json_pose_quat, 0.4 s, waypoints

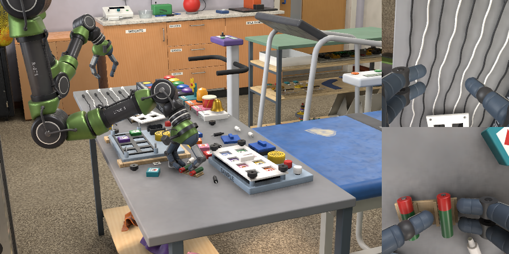R 467 -362 806, 0 0 -100, -54 84 0, 24, tips 0 -21 130, 12 20 131, -12 20 131. L 376 546 930, 0 0 -100, 99 14 0, 46, tips 0 32 145, 12 -31 147, -12 -31 147. Base. Camera 69 -1721 1387, 28 91 -30, 95 -30 -3
{"right": {"position": [0.467, -0.362, 0.806], "rotation": [0.000, -0.280, 0.960, 0.001], "gripper": 0.024, "thumb": [0.000, -0.021, 0.130], "index": [0.012, 0.020, 0.131], "middle": [-0.012, 0.020, 0.131]}, "left": {"position": [0.376, 0.546, 0.930], "rotation": [0.000, -0.657, -0.754, 0.000], "gripper": 0.046, "thumb": [0.000, 0.032, 0.145], "index": [0.012, -0.031, 0.147], "middle": [-0.012, -0.031, 0.147]}, "base": [0.000, 0.000, 0.000]}

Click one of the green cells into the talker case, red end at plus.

{"right": {"position": [0.467, -0.362, 0.810], "rotation": [0.000, -0.280, 0.960, 0.002], "thumb": [0.000, -0.021, 0.129], "index": [0.012, 0.021, 0.131], "middle": [-0.012, 0.021, 0.131]}}
